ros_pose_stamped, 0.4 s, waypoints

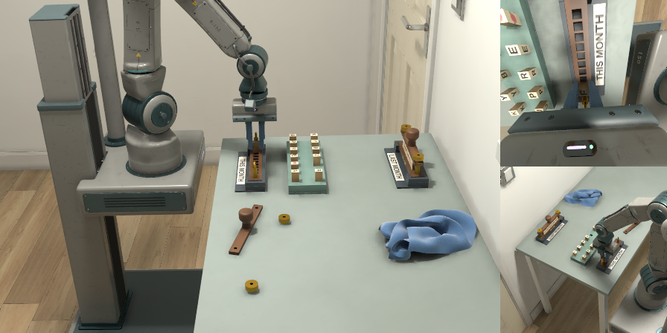R 336 -44 831, 0 0 -100, -100 0 0, 18. Camera 405 -1619 1594, -5 88 -47, 100 3 -4
pose: {position: {x: 0.3365, y: -0.0443, z: 0.8314}, orientation: {x: -0.709, y: 0.705, z: 0.002, w: 0.001}}
gripper: {position: 0.0176}

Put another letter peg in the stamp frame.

pose: {position: {x: 0.3364, y: -0.0442, z: 0.8382}, orientation: {x: -0.709, y: 0.705, z: 0.002, w: 0.001}}
gripper: {position: 0.0339}
